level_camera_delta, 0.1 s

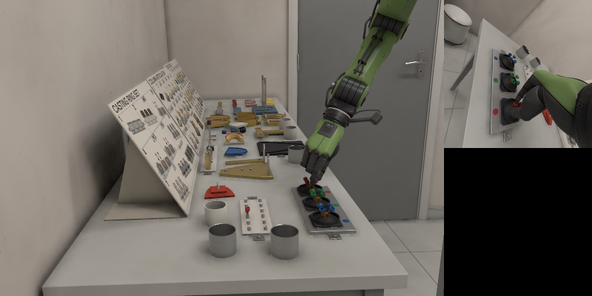R 213 356 911, -22 96 17, -58 1 -82, 7, tips 16 31 125, 15 63 126, 7 43 71, -10 40 64. Base. Camera 406, -1 28 96, 100 4 0

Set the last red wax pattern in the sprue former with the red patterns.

R501488496499500499501t500499500i499500500m500500501r500499501 B500500500
